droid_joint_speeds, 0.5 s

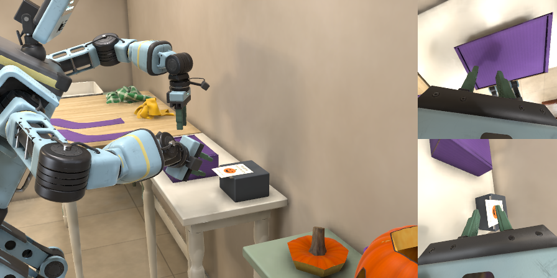R joints 77 81 -59 124 52 -25 -49, 540 -300 103, 75 44 -49, 52 6 85, 35. L joints 138 6 -108 69 111 -82 26, 582 15 140, 0 0 -100, -54 -84 0, 40. Torso joints 345. Base. Camera 88 -1473 584, 35 88 -30, 93 -38 -2

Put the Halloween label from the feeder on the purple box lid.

[-0.89, 0.08, 0.68, -0.19, -0.78, 0.80, 0.45, 0.68, -0.02, -0.21, 0.02, -0.32, 0.05, -0.07, 0.49, 0.68, 0.000, 0.000, 0.000, 0.000]
